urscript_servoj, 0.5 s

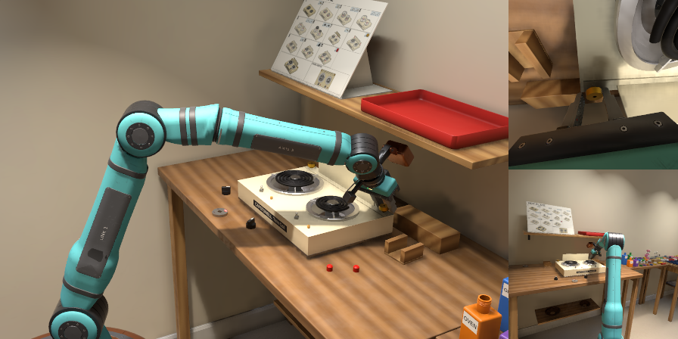R joints 45 17 85 27 54 -53, 729 -548 92, 56 -4 -83, 6 100 0, 34. Base. Camera -628 -1350 826, 67 64 -38, 69 -72 -1
servoj([0.7823, 0.2974, 1.4905, 0.4735, 0.9349, -0.9228])
rq_move(177)
set_base([0.000, 0.000, 0.0000])

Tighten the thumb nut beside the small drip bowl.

servoj([0.7854, 0.2653, 1.5355, 0.4799, 0.9193, -0.9331])
rq_move(178)
set_base([0.000, 0.000, -0.0004])
